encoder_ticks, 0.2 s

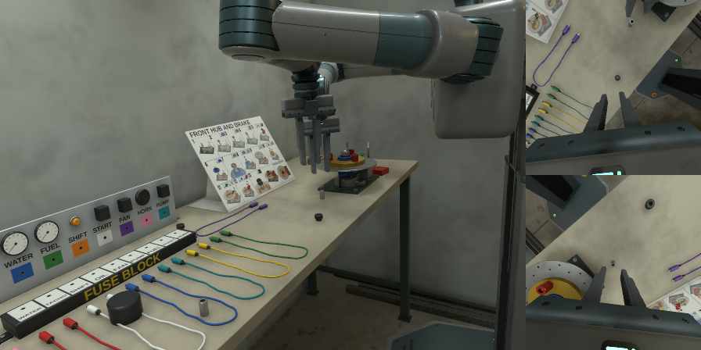R joints 92 24 -102 122 -95 80 -26, 464 -53 105, 0 0 -100, 82 57 0, 34. L joints 102 41 -101 135 -85 82 -143, 427 164 185, 0 0 -100, -83 -56 0, 28. Torso joints 708. Base. Camera 130 1095 394, 42 -88 -24, -91 -41 -9
3094,2321,885,3437,967,2953,1747,34,3213,2516,904,3588,1076,2982,421,28,708,0,0,2048

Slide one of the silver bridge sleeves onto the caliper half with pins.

3064,2317,851,3425,920,2927,1749,34,3214,2516,905,3588,1077,2982,421,28,707,0,0,2048
